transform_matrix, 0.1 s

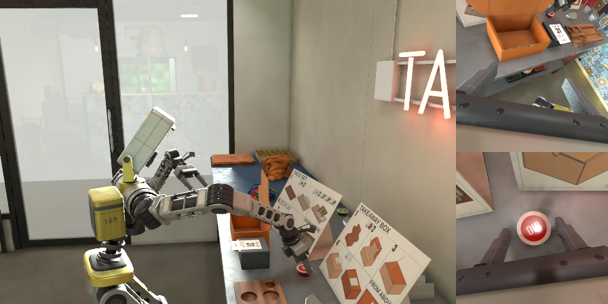R 552 -460 35, 41 -7 -91, -17 -99 0, 75. L 364 93 222, 32 -75 -58, -85 -50 17, 110. Base. Camera -266 -1419 757, 45 86 -22, 88 -47 -2
right matrix: 0.895 -0.170 0.413 0.552 -0.156 -0.985 -0.068 -0.460 0.419 -0.004 -0.908 0.035; gripper: 0.075
left matrix: 0.415 -0.850 0.324 0.364 -0.438 -0.499 -0.748 0.093 0.797 0.169 -0.579 0.222; gripper: 0.110
base: 0.000 0.000 0.000

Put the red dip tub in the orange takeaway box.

right matrix: 0.893 -0.170 0.417 0.555 -0.156 -0.985 -0.068 -0.461 0.422 -0.004 -0.906 0.020
left matrix: 0.415 -0.850 0.323 0.364 -0.438 -0.498 -0.748 0.093 0.798 0.169 -0.579 0.222
